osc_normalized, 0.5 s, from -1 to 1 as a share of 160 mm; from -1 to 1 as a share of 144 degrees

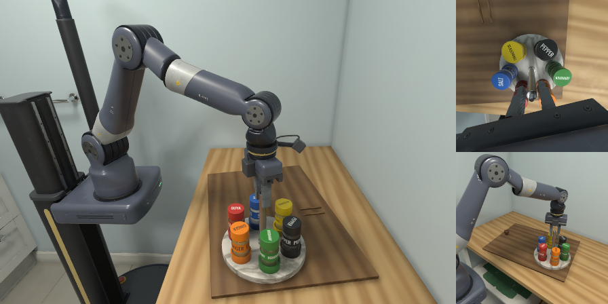R 563 -199 178, 1 -1 -100, 40 -92 1, 27. Base. Camera 548 -725 556, -11 90 -43, 99 9 -6

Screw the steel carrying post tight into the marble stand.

[-0.002, 0.001, 0.000, -0.003, 0.001, 0.415, 0.51, 0.000, 0.000, 0.000]
